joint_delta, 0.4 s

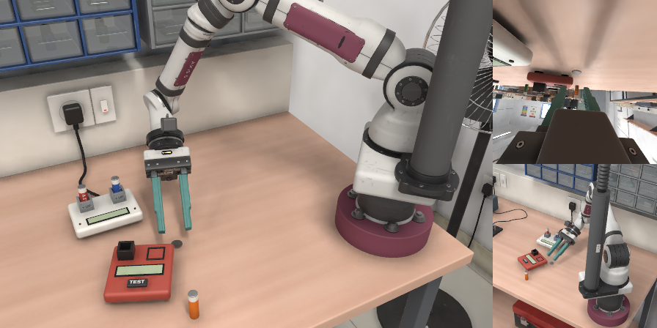R joints 2 62 89 22 89 -1, 342 163 45, -41 73 -54, -87 -49 0, 33. Camera 49 711 567, 24 -80 -55, -95 -30 1

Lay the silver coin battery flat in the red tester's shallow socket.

R515531496527505479500
